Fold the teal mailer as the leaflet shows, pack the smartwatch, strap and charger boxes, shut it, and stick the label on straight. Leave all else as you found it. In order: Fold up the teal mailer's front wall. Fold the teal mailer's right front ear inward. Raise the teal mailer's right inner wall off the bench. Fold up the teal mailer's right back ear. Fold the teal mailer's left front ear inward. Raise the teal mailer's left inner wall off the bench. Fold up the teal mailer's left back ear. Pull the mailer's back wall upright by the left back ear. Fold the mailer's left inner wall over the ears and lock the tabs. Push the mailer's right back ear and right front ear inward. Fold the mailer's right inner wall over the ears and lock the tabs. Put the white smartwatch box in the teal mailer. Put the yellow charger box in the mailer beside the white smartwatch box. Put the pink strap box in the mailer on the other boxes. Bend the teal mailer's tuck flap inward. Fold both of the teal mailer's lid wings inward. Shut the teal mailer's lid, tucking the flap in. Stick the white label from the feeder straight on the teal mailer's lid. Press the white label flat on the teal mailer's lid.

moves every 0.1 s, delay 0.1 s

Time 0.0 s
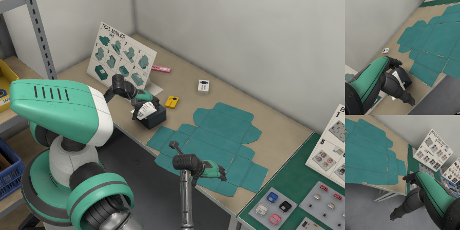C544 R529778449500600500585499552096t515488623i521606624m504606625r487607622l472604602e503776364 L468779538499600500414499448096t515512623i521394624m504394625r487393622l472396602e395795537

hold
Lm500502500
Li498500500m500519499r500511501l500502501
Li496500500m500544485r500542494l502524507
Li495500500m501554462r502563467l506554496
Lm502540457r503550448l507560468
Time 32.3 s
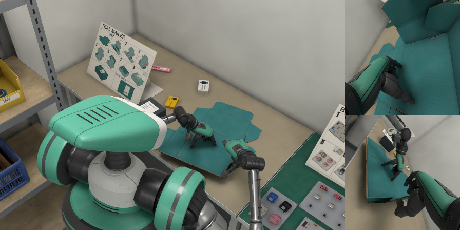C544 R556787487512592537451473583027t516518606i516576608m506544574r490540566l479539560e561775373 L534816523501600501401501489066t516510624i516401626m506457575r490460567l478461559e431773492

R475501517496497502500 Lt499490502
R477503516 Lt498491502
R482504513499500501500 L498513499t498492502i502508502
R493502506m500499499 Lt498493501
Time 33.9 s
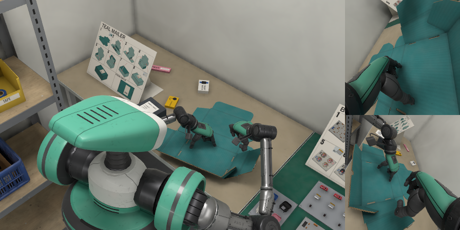C544 R568777499497599511462489592027t516518606i516576608m506543574r490540566l479539560e569767400 L534816523501600501401501489067t515511623i515403626m506457575r490460567l478461559e431773492

R543509535499507500500 Li502501500
R543511535500506499500 Li502500500
R541513533501506498500 Li502498500
R535523526501505499500 Li502497499
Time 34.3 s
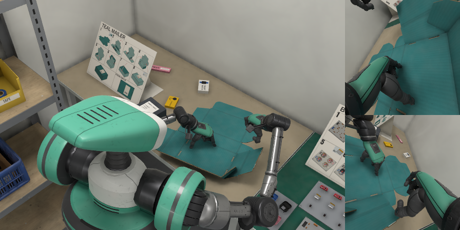C544 R584780512496600509470490595027t516518606i516576608m506543574r490540566l479539560e568762414 L534816522501600501401501489066t515511623i516403626m506457575r490460567l478461559e431773492

R528534518501504499500 Li502496499
R519546510 Li502495499
R513552505 Li502494498
R507556502 Li502494498
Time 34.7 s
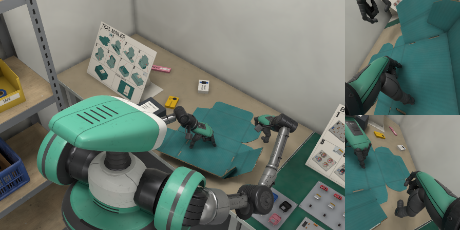C544 R594794518496599509474490596027t516518606i516576608m506543574r490540566l479539560e565763420 L534816522501600501401501489067t515510623i516401626m506457575r490460567l478461559e432773492

R503554500 Lt499496500i502494498
R501543500 Li502493498
R500531500 Li502492497
R501516501 Lt499496501i501492497
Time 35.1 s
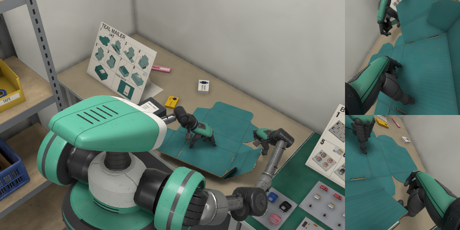C544 R595813518497599510474490596027t516518606i516576608m506543574r490540566l479539560e562767420 L533816522500600501401500489067t515510623i516398625m506457575r490460567l478461559e432773492

hold
Li500494498
hold
Li501493498
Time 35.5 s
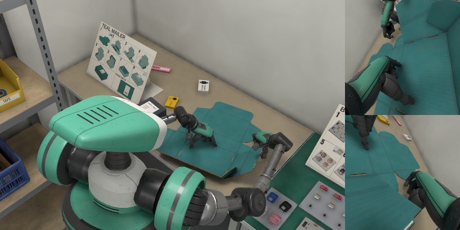C544 R595815518497599510474490596027t516518606i516576608m506543574r490540566l479539560e562768420 L534816522500600501401500490070t514511623i516395624m506457575r490460567l478461559e432772492

hold
Li500499500
R500503503500499500500 L497513499t501495501
R499505505 L497515498500499498500i500501500
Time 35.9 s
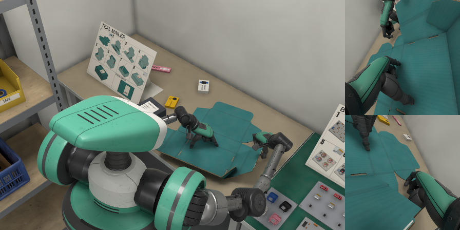C544 R595815518497599510474490596027t516518606i516576608m506543574r490540566l479539560e562768421 L534817522499600501401499490071t514511623i516392623m506457575r490460567l478461559e432772492

R499507507500498500500 L497516497499498498500
R499508508500498500500 L496516497499498498500i500502501
R498509507500498500500 L496516498t505495501i500503501
R497508506 Li500504502
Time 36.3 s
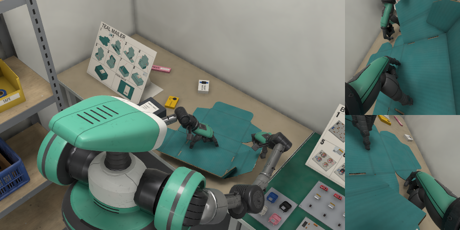C544 R594818521497599510471489595027t516518606i516576608m506543574r490540566l479539560e560766424 L534817521499600501401499488071t510510622i515392623m506457575r490460567l478461559e432773492

R497506504 Lt508495502i501505502
R497505504 Lt509496502i501506502
R495506504 Lt510496502i501507502
R494506504t501500500 Lt511495502
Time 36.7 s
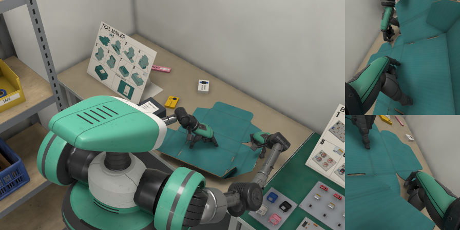C544 R593819521497599510471490595027t515517606i516576608m506543574r490540566l479539560e560766425 L534817521499600501401499488071t510511622i515393623m506457575r490460567l478461559e432773492

R494506504500500501500 Lt512495502i501506502
R495505504501500503500t503500500 Lt512496501i501507502
R496504503503500507500 Lt513496501i501508502
R498503501506500512500 Lt514496501i501510503
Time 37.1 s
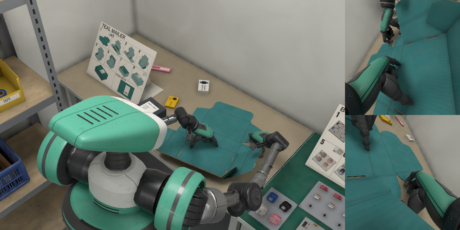C544 R592819522494599511471487595027t514517606i516576608m506543574r490540566l479539560e559766426 L534817521499600501401500489070t511511622i515394623m506457575r490460567l478461559e432773492

R500502500507500514500t504500500 Li501511503
R501501500507500514500 Li501513504
R500499501506500511500 Li501514504
R499498501504500507500 Lt512497501i501515504
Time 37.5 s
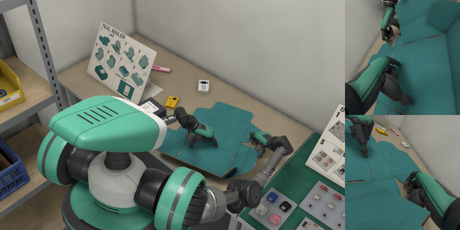C544 R591818523479596519474475593027t516518606i516576608m506543574r490540566l479539560e559764429 L534816522500600501401500489069t512511622i515396624m506457575r490460567l478461559e432773492

R499495501 Li501514503
R499493501 Lt511496501
R499491501t498500500
R498492501
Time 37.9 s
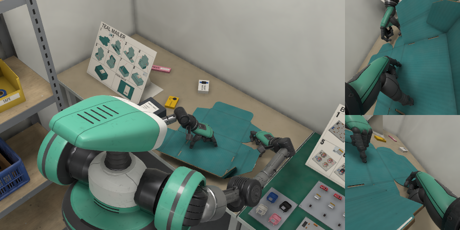C544 R590815523475594522475472593027t518518606i516576608m506543574r490540566l479539560e559765428 L534816522501600501401501489069t512511622i516398625m506457575r490460567l478461559e431773492

R497490503500499501500 Lt510496501
R496489504500498500500 L496517498
R493487505501497500500 Li500512502
R491487505501496500500
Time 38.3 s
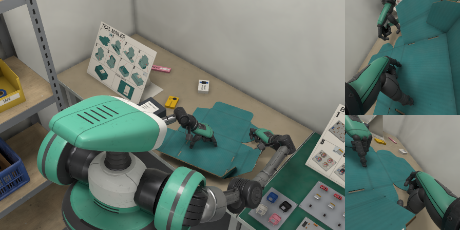C544 R589811524475594522473472592027t516518606i516576608m506543574r490540566l479539560e560765427 L534816522501600501401501489069t512511622i516399625m506457575r490460567l478461559e431773492

R489487506501495500500
R487489508501495500500 Lt510496501
R485491508501495499500
R484493508501495499500 Lt509495501
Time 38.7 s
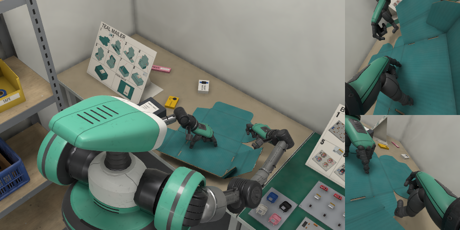C544 R584806526474594522468470590027t516518606i516576608m506543574r490540566l479539560e559765428 L534816522501600501401501489069t511511622i515399625m506457575r490460567l478461559e431773492

R484495509501495499500
R484498509500496500500 Li501512503
R483500510499496498500 Lt509496501
R483502510499496497500
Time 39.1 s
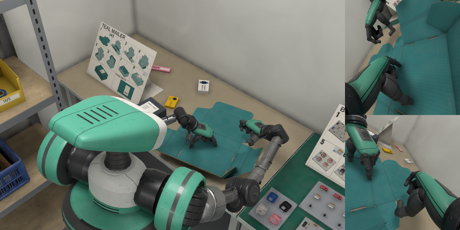C544 R577803529474594521462470587027t516518606i516576608m506543574r490540566l479539560e557765429 L534816522501600501401501489068t511511622i515399625m506457575r490460567l478461559e431773492

R482503510498498495500
R483506510497499494500
R484507510496500493500
R486507509496500493500
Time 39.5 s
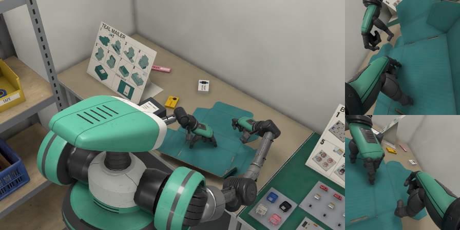C544 R570805532480597517457476587027t516518606i516576608m506543574r490540566l479539560e555767431 L534816522501600501401501489068t511511622i515399625m506457575r490460567l478461559e431773492

R490501507496503493500 L496516499
R496493504497505494500 L496513498
R502483501497508495500e508498492 L496506498
R505477497497511495500 L497498498t508496501
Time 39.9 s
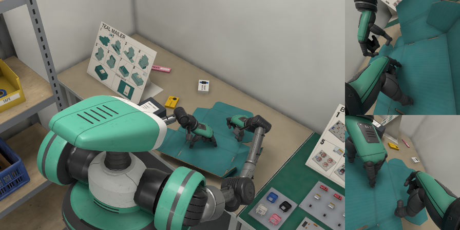C544 R567804534490599513459484590027t516518606i516576608m506543574r490540566l479539560e556767430 L534816522501600501401501489067t512510622i515399625m506457575r490460567l478461559e431773492

R503474491496512496500 L497488498
R496475483496512497500 L496479498500498500500t501499501
R487476472495512497500 L490471498500494500500t497502501i500495499
R479478463495512498500 L482468496500490500500t496503500i499488497
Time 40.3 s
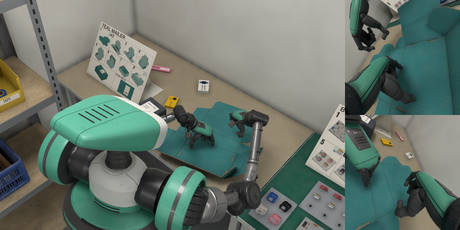C544 R568794530497600509474491596027t516518606i516576608m506543574r490540566l479539560e560768422 L532811521501600501401501487059t519507624i516410628m506457575r490460567l478461559e429773493

R475480459494512499500 L473465493500485500500i499488497
R474485459494511500500 L467463491499482500500i499492498
R475497464495509500500 L465462491499480500500
R477511471496506500500 L466464492499480500500t500501500i500499500
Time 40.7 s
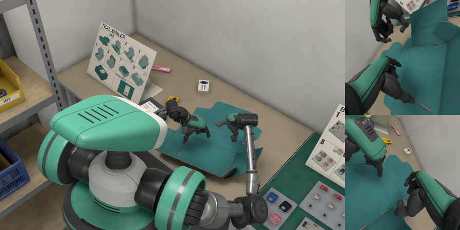C544 R558786513500600502490498599027t516518606i516576608m506543574r490540566l479539560e563772410 L521796518501600501406501466068t515510623i515396624m506457575r490460567l478461559e419775494

R482519481 L473471494500484501500
R488520489 L481480496499489501500
R494513496 L490489498499494501500
R498506499
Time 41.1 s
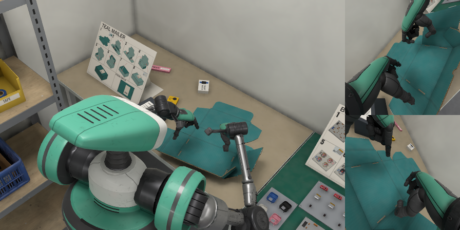C544 R552793506500600500494500600027t516518606i516576608m506543574r490540566l479539560e562775404 L511786516501600501415501448070t515511623i515396624m506457575r490460567l478461559e414775495

hold
hold
hold
hold
hold
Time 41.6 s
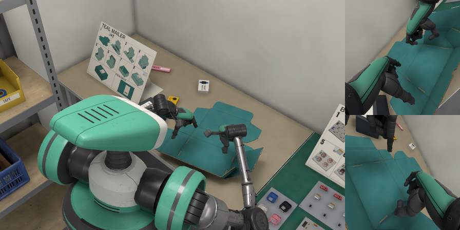C544 R552794506500600500494500600027t516518606i516576608m506543574r490540566l479539560e562775404 L511785516501600500415501447070t515511623i515396624m506457575r490460567l478461559e415774495

R499499499 L499500498
L498499498
hold
R500500499
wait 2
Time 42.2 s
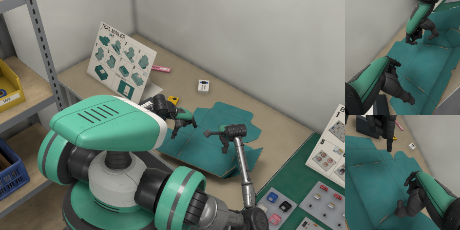C544 R552793506500600500494500600027t516518606i516576608m506543574r490540566l479539560e562775404 L510785516501600500415501447070t515511623i515396624m506457575r490460567l478461559e414775495

R506497503501500500500 L506505501500503500500
R514494508502500500500 L512510502500507500500
R525489514503500500500 L521518504500512500500
R533486518505500501500 L528524507500516500500
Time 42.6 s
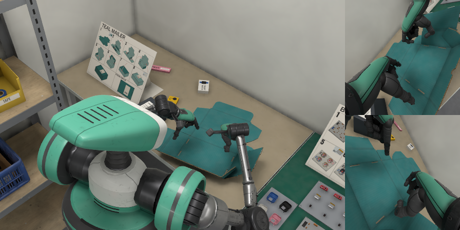C544 R557791509500600502493498600027t516518606i516576608m506543574r490540566l479539560e563773405 L515789517500600500411500454069t515511623i515396624m506457575r490460567l478461559e417774495

R539483521506500501500 L533527508500518500500
R541483521505500500500 L533528508501519500500
R543487519504499500500 L530527507501518500500
R544492515504499500500 L526527506501515499500
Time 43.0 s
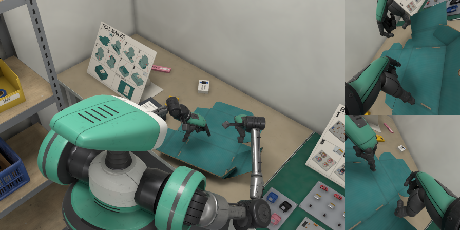C544 R573785517499600508493492599027t516518606i516576608m506543574r490540566l479539560e565769412 L528800520499600500402499479069t515511624i515396624m506457575r490460567l478461559e426772495

R546499511503498500500 L517525504500509499500
R546506507501498499500 L509523502500505499500
R540515504 L503521501
R531525502500499499500 L501521500
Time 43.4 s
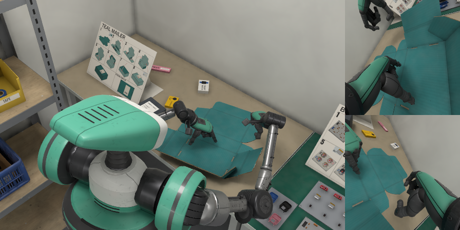C544 R590787521499599510490490599027t516518606i516576608m506543574r490540566l479539560e566764417 L533810521500600500401500488069t515511624i515396624m506457575r490460567l478461559e430772493

R520536501 L500519500
R512544499 L500516500
R505548498 L499513500
R502545498 L499511500
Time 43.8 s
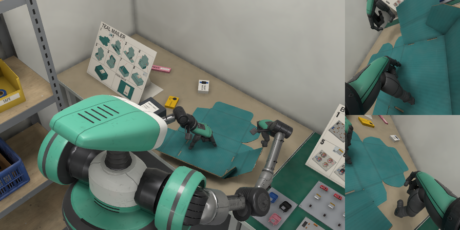C544 R596804521499600510490490599027t516518606i516576608m506543574r490540566l479539560e564766419 L533816521500600500401500488070t515511623i515396624m506457575r490460567l478461559e430774491

R500535499 L499510500
R499525500 L499513500
R500513500 L498514501t500498501
R500506501 L498515501t501497501i501500500
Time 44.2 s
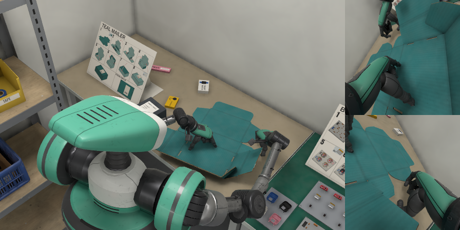C544 R596814520499599510490490599027t516518606i516576608m506543574r490540566l479539560e561769419 L533817520501600500401501488072t515513623i514396624m506457575r490460567l478461559e431774491

Lt501496501
Lt500495502
Lt501494502
Lt501493502
hold
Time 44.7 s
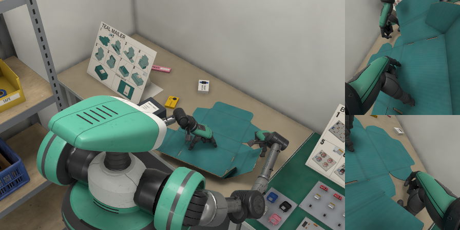C544 R596815520499599510490490599027t516518606i516576608m506543574r490540566l479539560e561769419 L533817521501600501401501488072t515514622i515396624m506457575r490460567l478461559e431774491

Lt501492502
Li502500500
R502502503 Lt501491503
R503502503 Lt501490503
R502502503
Lt500490503
Lt500489503
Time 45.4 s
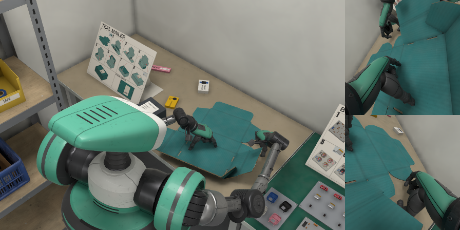C544 R596815521499599510490490599027t516518606i516576608m506543574r490540566l479539560e561769420 L533817521500600501401500488072t515513623i515395624m506457575r490460567l478461559e431774491

Li501502501
R501502501 Li501503501
R500504501 Lt501489503i501505501
R499506502500500501500 Lt501488503i501506501
R498508503 Li501507502
R498509503 Li501509503
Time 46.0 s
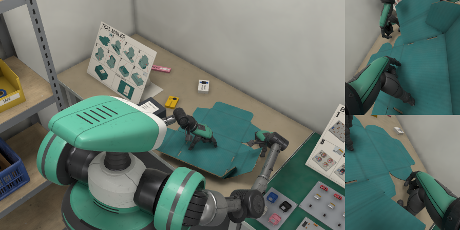C544 R596816521499599510490490599027t516518606i516576608m506543574r490540566l479539560e561769420 L533817521500600501401501488072t515513623i515395623m506457575r490460567l478461559e431774491

R498509502 Lt501487503i501511503
R499508502 Lt501486503i501513503
R499507502 Lt501485504i501514504
R499506502
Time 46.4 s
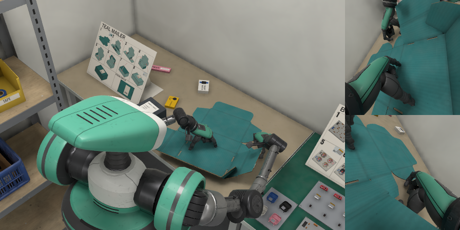C544 R595819521499599510490489599027t516518606i516576608m506543574r490540566l479539560e560770420 L533817521501600501401501488072t515513622i515397624m506457575r490460567l478461559e431774491

Lt501484504
R500506502
Lt501484504i501512502
Li501511502
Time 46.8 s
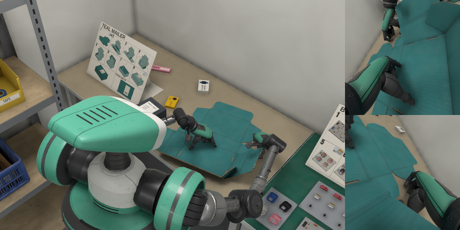C544 R595819521499599510490490599027t516518606i516576608m506543574r490540566l479539560e560770420 L533816521501600501401501488070t515512623i515398625m506457575r490460567l478461559e431774491

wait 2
R500505502 Lt502483504i502513503
R499505502t501499501
R498504503
R497504504 Lt501482504
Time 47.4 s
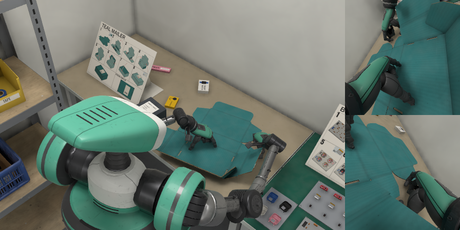C544 R594819521499599510490490599028t515517607i516576608m506543574r490540566l479539560e560770420 L533816521501600501401501488070t515512623i515397624m506457575r490460567l478461559e431774491

R495504505t502500500
R494504505
R495504504501500501500
R497504503502500503500t502500500 Li501513503
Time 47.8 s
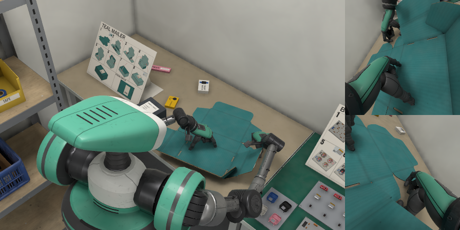C544 R593819522498599510490490599028t516517607i516576608m506543574r490540566l479539560e559770421 L533816521501600501401501488070t515512623i515398625m506457575r490460567l478461559e431774491

R498503503504500507500
R499502502506500511500
R500502502508500514500
R501501502509501516500
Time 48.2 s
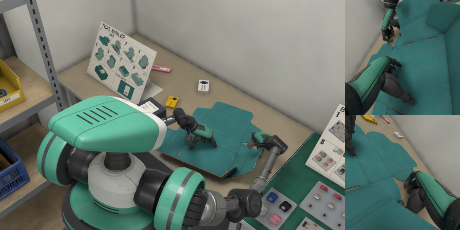C544 R592818522486598517491481598028t515517607i516576608m506543574r490540566l479539560e559770421 L533816521501600501401501488070t515512623i515398625m506457575r490460567l478461559e431774491

R501500502508501516500
R500499502507500514500t503501499 Lt501481504
R499497503505500510500
R498495503504500507500t504501499
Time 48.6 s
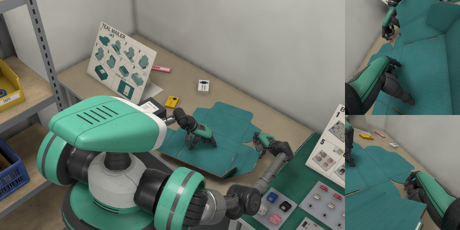C544 R592816522469591526496471596027t515517606i516576608m506543574r490540566l479539560e559769424 L533816521501600501401501488070t515512623i515398625m506457575r490460567l478461559e431774491

R498494504
R497493504
R496492505
R494492505500499500500
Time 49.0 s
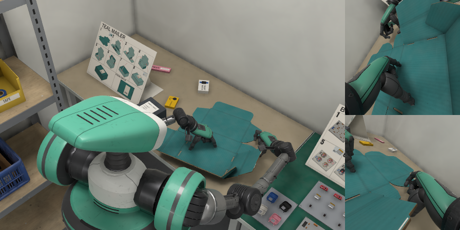C544 R592813522466590528497469595027t516518606i516576608m506543574r490540566l479539560e559769423 L533816521501600501401501488070t515512623i515398625m506457575r490460567l478461559e431774491

R492491506501496500500t504499500
R490490507502494499500
R488489508502493499500 Lt502481505
R486490508502492499500
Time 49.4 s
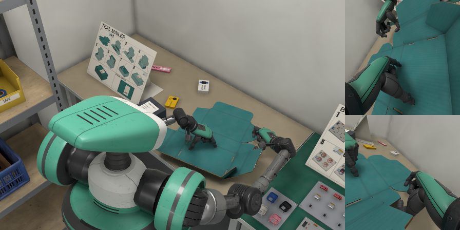C544 R589807524466590528488467594027t516518606i516576608m506543574r490540566l479539560e559768424 L533816521501600501401501488070t515512623i515398625m506457575r490460567l478461559e431774491

R484492509503492499500
R484494509503492499500
R486498508502494500500t503498500
R489501506501495500500
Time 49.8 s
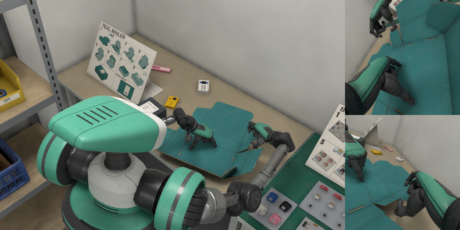C544 R584803526465589528479464591026t517519606i516576608m506543574r490540566l479539560e559766426 L533816521501600501401501488069t515512623i515398625m506457575r490460567l478461559e431774491

Rt502497501
R495506503 Lt502481504
Rt501497501 Lt502480504
Rt501496501
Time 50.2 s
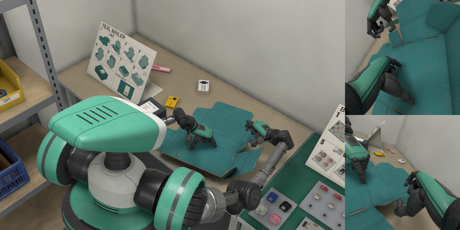C544 R583802526465589527477463590026t517518606i516576608m506543574r490540566l479539560e559766427 L533816521501600501401501488070t515512623i515398625m506457575r490460567l478461559e431774491

hold
R496507503
R494506505501498500500 Lt502479504
R490505506501496500500
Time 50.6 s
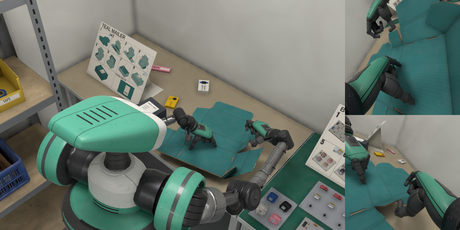C544 R582801527465589527476463590027t516517606i516576608m506543574r490540566l479539560e559766427 L533816521501600501401501488070t515512623i515397625m506457575r490460567l478461559e431774491

R485505508502493499500
R482506510502492498500
R480508510501492497500t501497501 Lt502479504
R480511511499493495500t500495501 Lt502479504
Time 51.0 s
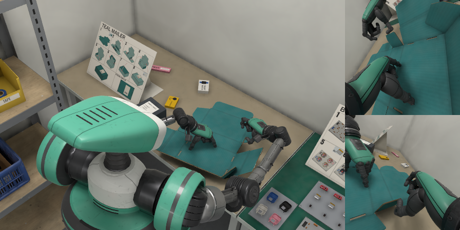C544 R576801529465590526466462586028t518517607i516576608m506543574r490540566l479539560e557765430 L533816521501600501401501488069t515511623i515398625m506457575r490460567l478461559e431774491

R481509511498496493500t499497500 Lt502479504
R482505511497498491500
R482508510495499490500t499501499
R485507510494501490500t499501499 Li500513503
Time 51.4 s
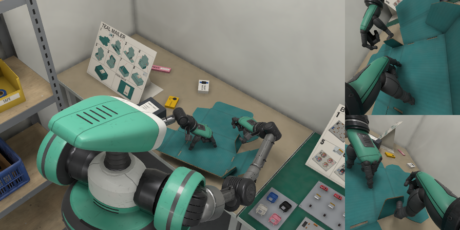C544 R569804533475595520458470586030t517515607i516576608m506543574r490540566l479539560e555767431 L533816521501600501401501488069t515511623i516398625m506457575r490460567l478461559e431774491

R489504509494504491500t499502499 Lt501480504
R496498506495508492500 L498514500
R503491503495513493500 L498512500t501481504
R507484500496517494500t500501499e510501487 L499506500
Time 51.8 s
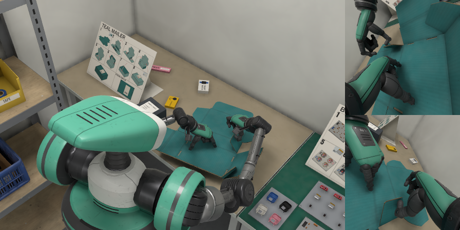C544 R567802534489598514467483593028t516517607i516576608m506543574r490540566l479539560e555769429 L533816521500600500401501488068t515511624i515398625m506457575r490460567l478461559e431774491

R508480499496518495500 L499498500t501482504
R505480494496517495500 L498490500
R499479488495515496500 L498482500500499500500t501492501e495495507
R490479477495510497500t500499500 L493473498500496500500t500504499i500494499
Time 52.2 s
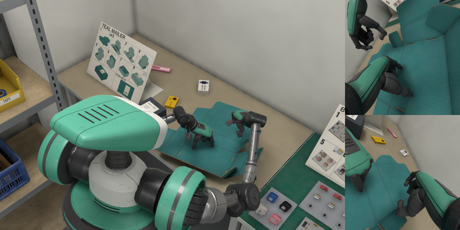C544 R569795532498599510486489598027t516518606i516576608m506543574r490540566l479539560e559769424 L532813521500600500401500487046t516494627i516410628m506457575r490460567l478461559e430773492

R481479467495506499500 L485469496500492500500t499514497i499488497
R475481460495503499500 L477466494500487499500t499515497i500488497
R472482458494502500500 L470464492500483500500i500493498
R473491462494501500500 L466463491499481500500
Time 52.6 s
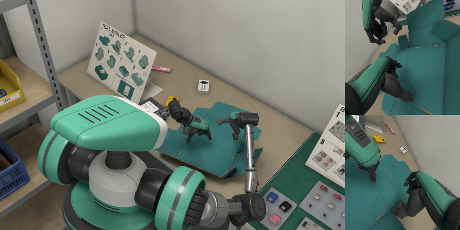C544 R561786517500600505493495600027t516517606i516576608m506543574r490540566l479539560e562771413 L524799519501600501404501471066t515509624i515399625m506457575r490460567l478461559e422774495

R475505468495501501500 L466463492499480500500
R479517477 L470469494499483501500
R484521485 L477476495500487501500
R491517492 L486486497500492501500
